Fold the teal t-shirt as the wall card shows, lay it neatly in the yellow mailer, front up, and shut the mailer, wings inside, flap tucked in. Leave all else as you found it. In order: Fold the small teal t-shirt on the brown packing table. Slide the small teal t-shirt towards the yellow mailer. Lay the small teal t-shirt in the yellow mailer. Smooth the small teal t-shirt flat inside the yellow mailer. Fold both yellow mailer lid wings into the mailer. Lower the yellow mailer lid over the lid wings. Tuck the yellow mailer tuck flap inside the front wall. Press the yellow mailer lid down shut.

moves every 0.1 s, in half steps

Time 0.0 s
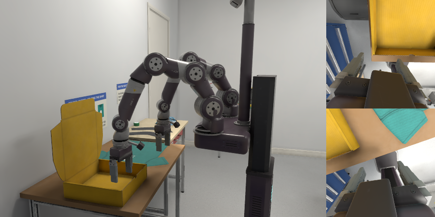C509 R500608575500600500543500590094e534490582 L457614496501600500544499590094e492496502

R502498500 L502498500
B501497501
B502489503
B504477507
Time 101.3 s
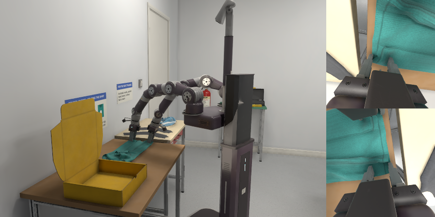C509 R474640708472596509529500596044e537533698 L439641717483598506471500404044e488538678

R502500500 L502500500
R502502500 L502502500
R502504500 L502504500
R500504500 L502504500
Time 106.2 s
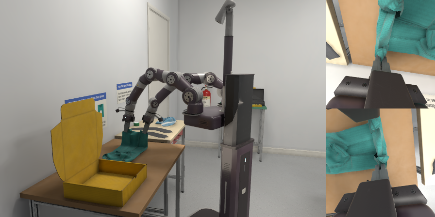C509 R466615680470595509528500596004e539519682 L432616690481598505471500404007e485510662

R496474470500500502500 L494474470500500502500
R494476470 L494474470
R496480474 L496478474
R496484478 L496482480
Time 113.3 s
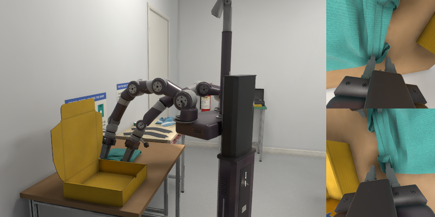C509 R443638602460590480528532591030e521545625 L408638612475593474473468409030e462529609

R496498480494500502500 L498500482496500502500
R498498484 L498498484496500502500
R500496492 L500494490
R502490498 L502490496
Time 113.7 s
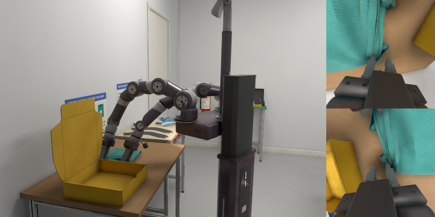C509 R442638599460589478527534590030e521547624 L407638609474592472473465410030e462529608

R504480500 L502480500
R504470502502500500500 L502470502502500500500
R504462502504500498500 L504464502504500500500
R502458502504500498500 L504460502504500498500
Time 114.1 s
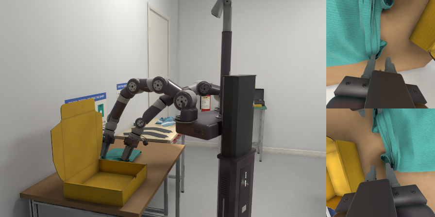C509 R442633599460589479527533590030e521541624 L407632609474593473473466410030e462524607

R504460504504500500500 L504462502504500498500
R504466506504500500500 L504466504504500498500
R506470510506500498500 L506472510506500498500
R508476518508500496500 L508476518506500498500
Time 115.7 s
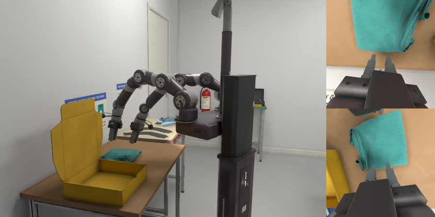C509 R451618631467594498529512595030e524519636 L417618641480598493472488405030e471513616

R514506540506500498500 L514506538506502498500
R514508540506500498503 L516508538506502498503
R514512538506500498500 L514510536506500498500
R512514538506500498500 L514514536506500498500
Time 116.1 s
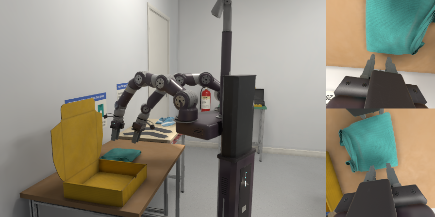C509 R454620639469595501529508596033e524519640 L419620649481598497471492405033e471516620

R512516536506500498500 L514518534506500498500
R512518532506500498500 L512516532506500500500
R512518530504500498500 L512518528506500500500
R510518526504500498500 L512516526506500498500
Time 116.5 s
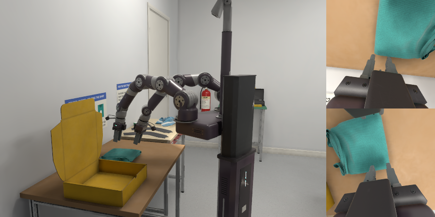C509 R456624647471595505528504596033e524521643 L421624656482598501471496404033e472521623

R510516522504500498500 L510516522
R508514520504502498500 L508514518504500500500
R508514518 L508514514
R506512514502500500500 L508510514502500500500
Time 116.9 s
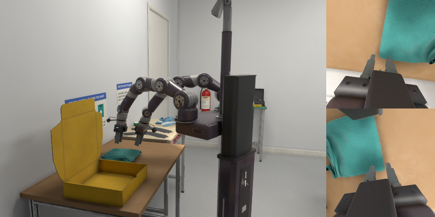C509 R457628651472596507529501596033e523524645 L423628660483599503472498404033e472524625

R506508510 L506508512502500500500
R504504508502500500500 L504506508
R504502506 L504502502502500500500
hold
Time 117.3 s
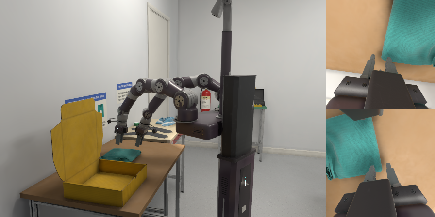C509 R458630653472596508529500596033e523525645 L423630662483599504472499404033e472526626

L502498500
hold
R502498498500500500503 L502498498500500500503
R500498494 L500498494
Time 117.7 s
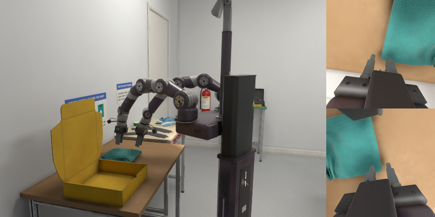C509 R458630653472596508529500596037e523525645 L423630662484599505472500404035e472526626

R498500490500500500506 L500500488500500500507
R496504482 L498502480
R496506478500500500505 L496504474500500500506
R496508480 L494508476
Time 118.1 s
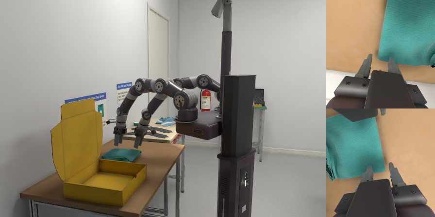C509 R456631649473596508529500596048e522527643 L422631658484599505472500404048e471526624

R496510484500500500505 L496510480500500502504
R498510488 L498512486
R500512492500498500500 L500512492
R502514496 L502514496
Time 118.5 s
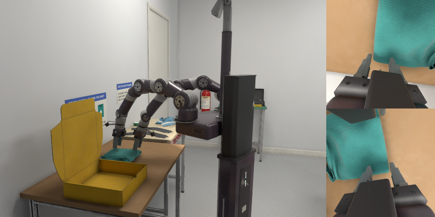C509 R455634647473596508529500596053e522530642 L421634655483598505472500404052e470527622

R502516498500500500500 L502516498
R502520500 L502520498
R502520500 L502522498
R504516500 L502518500
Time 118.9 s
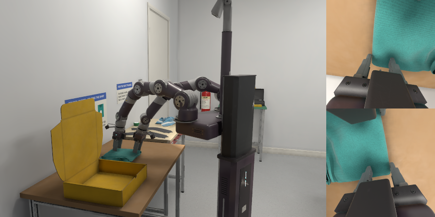C509 R455638647474596508529500596053e521534641 L421639655483598505472500404052e469531623

R502510500 L502512500
hold
hold
L502498500
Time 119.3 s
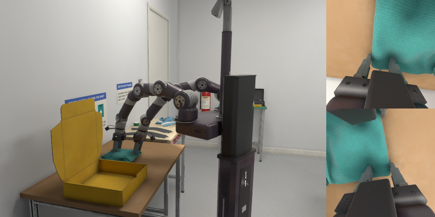C509 R455640647473596508529500596053e521536641 L421641655483598505472500404052e469533623

hold
hold
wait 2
R504498502500500500495 L504498502500500500496
R504498504500500500490 L504498504500500500491
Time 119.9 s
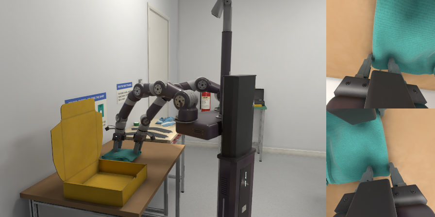C509 R455640647473596508529500596042e521535642 L421641655483598505472500404043e469533623

R504500504 L504498504
R504498504500500500497 L504498504500502500497
R504498504 L504498504
R504498504500500500496 L504496506502500500496
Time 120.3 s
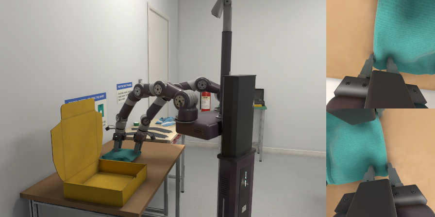C509 R456640648474596508528500596036e521535642 L421641656484599505471500404036e469533623

R504498504 L504496506
R504498504500500500496 L504498504500500500496
R504498504 L504498504
R504498506500500500496 L504498504500500500496
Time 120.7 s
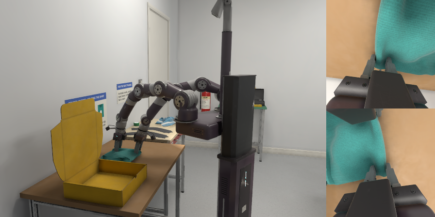C509 R456640649474596508528500596028e521535643 L422641657484599505471500404028e469534624

R504498506 L504498504
R504498504500500500496 L504498504500500500496
R504498504 L504498504
R504498504 L504498504
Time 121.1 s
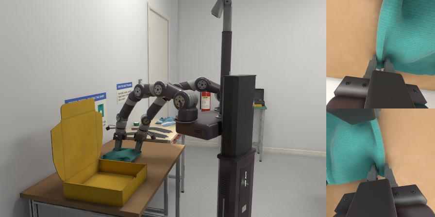C509 R456640650474596508528500596024e521535643 L422641658484599505471500404024e470534624

hold
hold
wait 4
R504496500488500504503 L504496500490500504503
R504494498478500508506 L504492500478500508506
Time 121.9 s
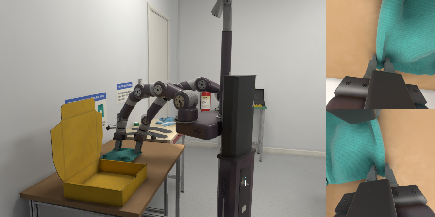C509 R456640650473596505529503596027e521534645 L422641658483599502471497404026e470534625

R502492498474500510500 L502490498472498510500
R500490498474500508510 L500488498474498510510
R498488494476500508500 L500490494476500508500
R498488492480500506510 L500490490482500506510
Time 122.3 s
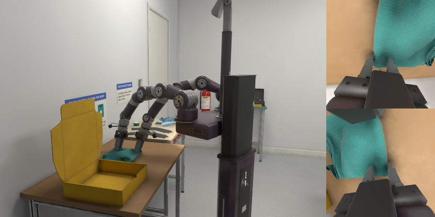C509 R456638649467594487528522593040e523533650 L422639657477596483472477407040e474539630

R498490490488500504500 L500490490490500504500
R498492490498500502506 L500494490496500502506
R502500490508498498500 L500498490506500498500
R502504492514500496500 L500502492514500496500
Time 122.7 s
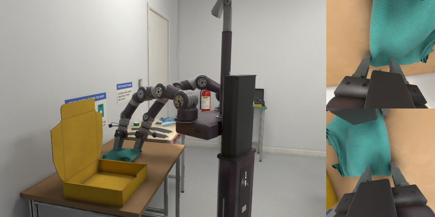C509 R456638647467593485528525593056e523533650 L421639655476595481472475407056e473538630

R500504496520500494500 L500504496522500494500
R502506498524500492500 L502508496526500492500
R502508498526500492500 L502508498526500492500
R502508500526500494500 L502506500524500494500
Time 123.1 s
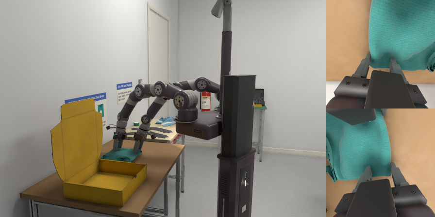C509 R455639646472596500528508596056e520534644 L421640655481598498472493404056e470534625

R502504500518502496500 L502504500516500496500
R502500502508502500496 L502498500506500498495
R504498504 L504498502
R504498506500500500495 L504498506500500500492
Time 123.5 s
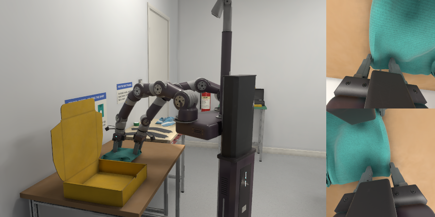C509 R455640647473596509529500596052e520535641 L421641655483598505472500404051e469533623

R504498506 L504498506
R504498504500500500496 L504498504500500500496
R504498504 L504498504
R504498504500500500495 L504498506502500500496
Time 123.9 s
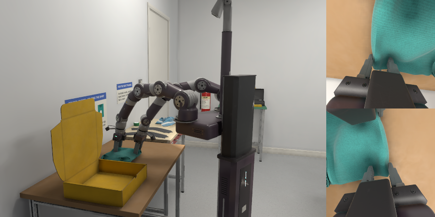C509 R456640648473596508529500596043e520535642 L421641656483598505472500404042e469534623

R504498506 L504498506
R504498506500500500496 L504498506500500502495
R504498504 L504498506
R504498504500500500495 L504498504500500500495
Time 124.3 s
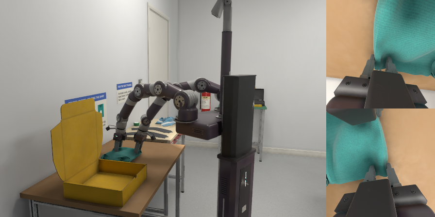C509 R456640649474596508529500596034e520535643 L422641657483598505472500404034e470534624

R504498506 L504498504
R504498506500500500495 L504498504500500500496
R504498506 L504498506
R504498506500500502496 L504498506500500500495
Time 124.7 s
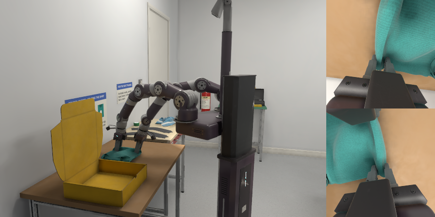C509 R456640650474596508529500596024e520534644 L422641658483598505472500404025e470534625

R504498504 L504498504
R506498504500500500495 L506498504500500500495
R504498506 L506498504
R504498506 L504500504
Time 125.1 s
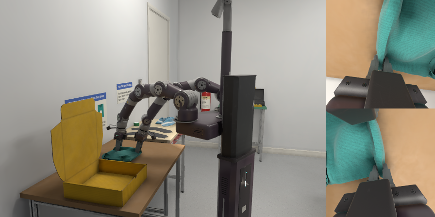C509 R457640651473596508529500596016e520534644 L422641659483598505472500404016e470534625

hold
hold
hold
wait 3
R504498502500500500496 L504498502500500500496
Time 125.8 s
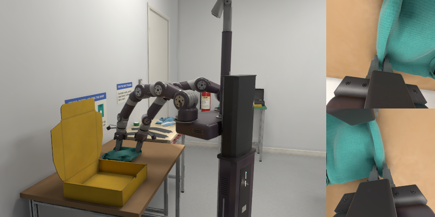C509 R457640651473596508529500596016e520534644 L422641659483598505472500404016e470535625

R504498504500500500492 L504498504500500500492
R504498504 L504498506
R504500504500500500497 L504500506500500500497
R504500504
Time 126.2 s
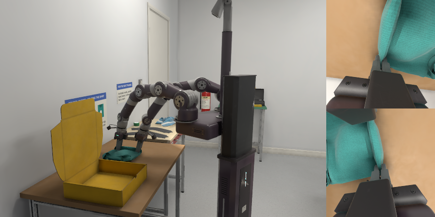C509 R457640652473596508529500596008e520534645 L423641660483598505472500404008e471535626

R504500506 L504500506
L504500506
R504498504 L504500506
hold
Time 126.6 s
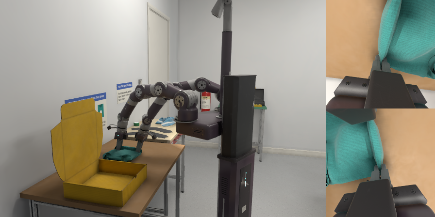C509 R457640653473596508529500596008e520534645 L423641661483598505472500404008e471535626

hold
R502500502
hold
hold
R502498500
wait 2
R502496498500496500500 L502494502502496500500
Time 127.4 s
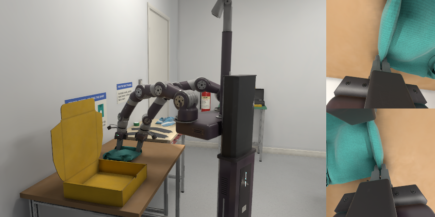C509 R457640653473596508528500596008e520534646 L423641661483598505472500404008e471535626

R502492496500492500500 L502488502502494500500
R500488494 L502484498
R502484494 L502480496500498502500
R502478494 L502478494
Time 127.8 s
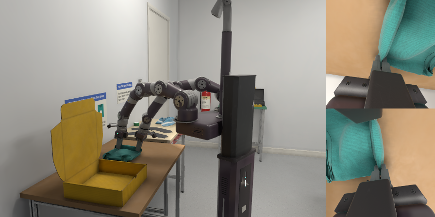C509 R457637652473596507526500597008e521532645 L423638661483598505475500403008e471532626

R502474494 L500474496
R502472494500500502500 L500472494500500502500
R500470492 L500468492
R502466492 L502466490500500502500
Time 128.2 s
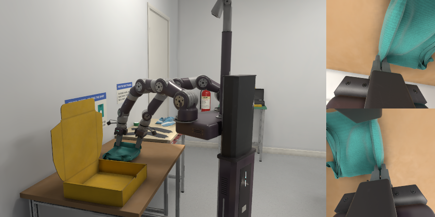C509 R457632651472596507526500597008e521527644 L423632660481598505475500403008e472527625

R502462492 L502462492500500502500
R502460490500500502500 L502460492500500502500
R502458490 L504458490500500502500
R502454492 L504454490500500502500
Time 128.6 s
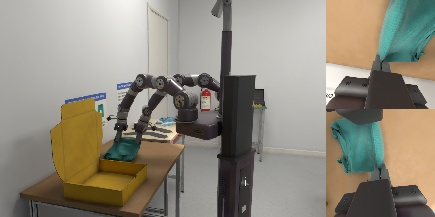C509 R457623649471595507526500597008e523520643 L423623658480598506474500403008e473519623

R504452494502500502500 L504452492500500502500
R506452496 L504450496500500502500
R506452496500500502500 L504450496500500504500
R506452496500498502500 L506450498
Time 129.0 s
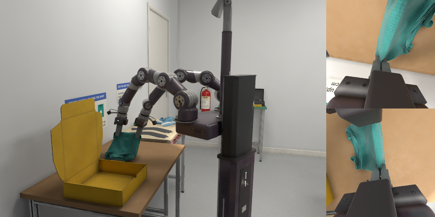C509 R457613648469595508525500597008e526512642 L423613657478597506474500403008e475510621

R508452498 L508452498500500504500
R510452498500500502500 L510450498
R512450498500500504500 L510450496502498504500
R512448498 L512450496502498504500
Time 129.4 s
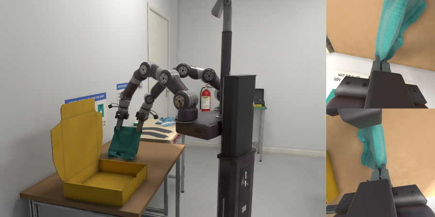C509 R459602647467594508525500597008e530504642 L424603656475596507475501403008e479502618

R512450498502498502500 L514450496500498504500
R514452498502498504500 L514450496500498504500
R514452498 L514450496500498504500
R516452496500498502500 L514452496500498504500
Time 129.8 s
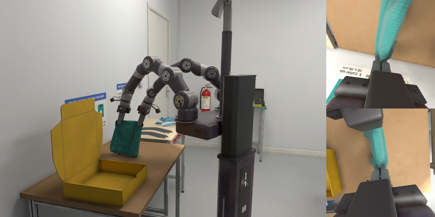C509 R461592647465593509524500597008e536496642 L427592655472596507476500403008e484494615

R516454496500498502500 L514454494
R514456498500498502500 L514456494500498502500
R514460498500498502500 L514458496
R516462498 L516462496500496502500
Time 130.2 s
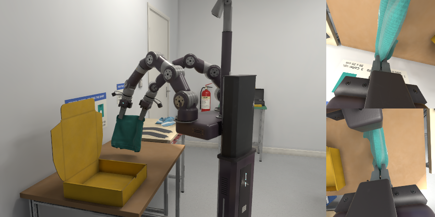C509 R464583646463593508522500597008e541489641 L429583654470595507477500403008e489488612

R516464500502496500500 L516464494
R516464504502492498500 L516464494502494500500
R518466508502488496500 L514466496502490498500
R520466514504486496500 L516468496502484496500
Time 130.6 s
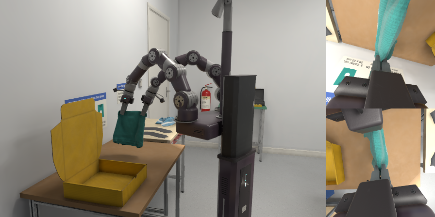C509 R467576647464593507516498599008e546485642 L432576653470595507484502401008e493483610

R520468518504484496500 L518468498504482496500
R522470522506480494500 L520468496506480496500
R522470524506478494500 L520470496508478496500
R522472526508476494500 L520472496508476496500
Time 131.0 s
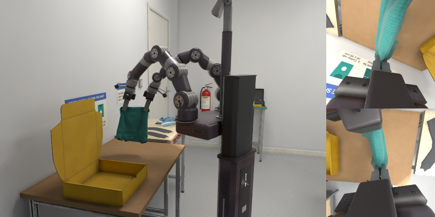C509 R471569652467594506501494600008e550481644 L436570652472596507499507400008e496480607

R520474528508476494500 L522474496508476496500
R520476526508476494500 L524476496506476496500
R520478526510476494500 L524478498508476496500
R520480524510476496500 L524480498508476496500
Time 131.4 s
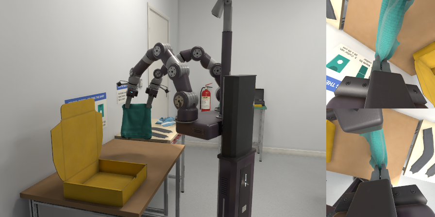C509 R475565658470595506482488598008e553478647 L440565652473596508518513402007e500476605

R518482524508478496500 L524482496508478496500
R518486522508480496500 L524484494508480498500
R516486520510480498500 L524486494508480498500
R516486520510480498500 L524486496508480498500
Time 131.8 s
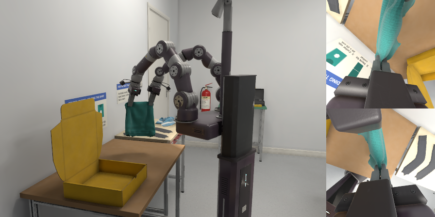C509 R478562663470595508467482593008e556476648 L445562651473596509533518407007e504474602

R516486520510480498500 L526486496508480498500
R516486520510480498500 L526486496510478496500
R516488520510480498500 L526488496510480496500
R514490520510480500500 L526490496510480498500
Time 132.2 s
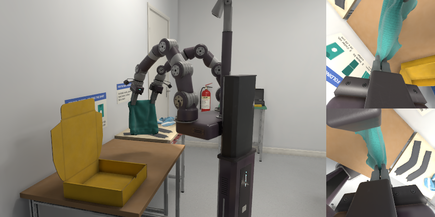C509 R481559668470595510453476585008e559475649 L450560650473596512547524415007e507471599

R512490518510480500500 L526490496510482498500
R512490516510482500500 L524492498508482498500
R512492514508484500500 L524494498508484500500
R510496514508486500500 L522494498508486500500
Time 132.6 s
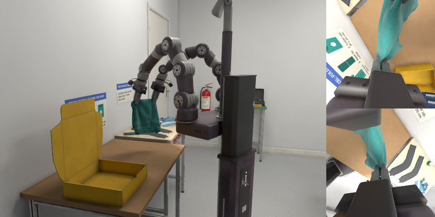C509 R483558671469594512442471576008e562473650 L455558650471595515557529423007e511470596

R510496512508486500500 L520494496508486498500
R508496510506488500500 L518494498506488500500
R508496510506490502500 L518496498506490500500
R508498508504492502500 L514496498506492500500
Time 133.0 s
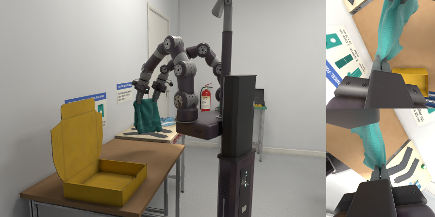C509 R484558674467593513436467570008e563473650 L458558650470594517564533430007e514468594

R506498506504492500500 L514498498504492500500
R504496504504492500500 L512498500502494500500
R504498504 L508498500502494500500
R504498502502498500500
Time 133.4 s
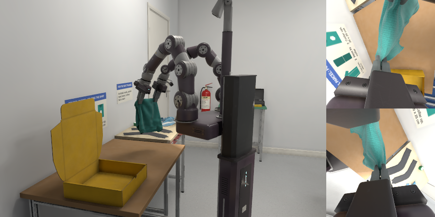C509 R485558675466593514433466566008e564472651 L460558650469593518567534434007e516468593

L504498498
hold
hold
hold
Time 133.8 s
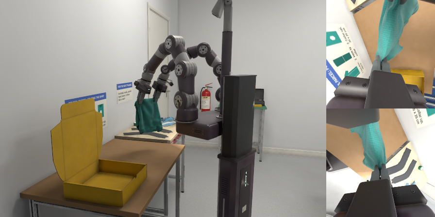C509 R485557675466593514433466566008e564472650 L460558649469594518567534434007e516468593

hold
L502498498
R502498498
L502498498
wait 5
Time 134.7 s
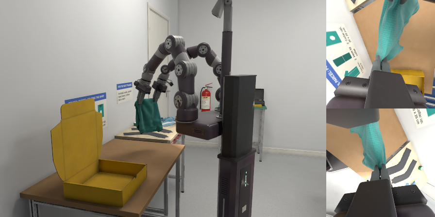C509 R485557675466593514433466566008e564472650 L460558649469594518567534434007e516468593

L502498498 B499502502
B497508506
R502498496 L502498496502500500500 B494517512
B491527519
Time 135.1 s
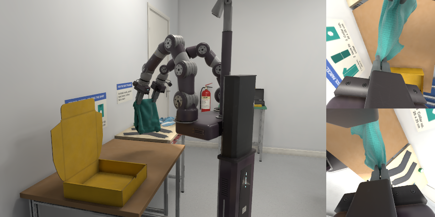C509 R481557668466593513432466565008e562472647 L457558643469593517568535436007e514468588

B487535525
B484543530
B482550535
B480555540
